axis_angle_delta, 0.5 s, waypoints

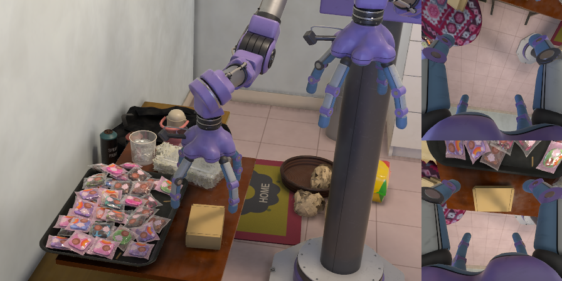R 670 -355 140, 0 0 -100, -81 59 0, 175, tips 0 -98 179, 97 0 179, 0 97 179, -97 0 179. L 737 -26 461, 0 0 -100, -48 -87 0, 195, tips 0 110 179, 110 0 179, 0 -110 179, -110 0 179. Camera 2072 -15 1096, -85 -20 -49, -25 97 3

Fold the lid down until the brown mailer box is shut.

right position: 0.0 0.0 0.8; rotation: 0.31 0.95 0.03 0.4; gripper: 17.6; thumb: 0.0 0.0 0.0; index: 0.0 0.0 0.0; middle: 0.0 0.0 0.0; ring: 0.0 0.0 0.0
left position: 0.0 0.0 0.0
